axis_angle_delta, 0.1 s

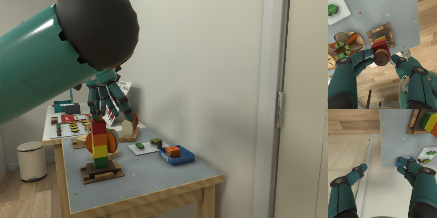R 464 -213 245, 40 -11 -91, 28 96 1, 69, tips 0 -44 145, 12 43 146, -12 43 147. L 493 -13 212, 0 0 -100, -68 -73 0, 40, tips 0 29 145, 12 -28 146, -12 -28 146. Base. Camera 130 -718 361, 68 71 -18, 72 -69 -2

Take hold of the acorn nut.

right position: 0.0 0.0 0.0; gripper: 6.9; thumb: 0.0 0.0 0.0; index: 0.0 0.0 0.0; middle: 0.0 0.0 0.0
left position: 0.1 -0.1 0.0; rotation: 0.00 0.00 1.00 30.0; gripper: 4.0; thumb: 0.0 0.0 0.0; index: 0.0 0.0 0.0; middle: 0.0 0.0 0.0
base: 0.0 0.0 0.0
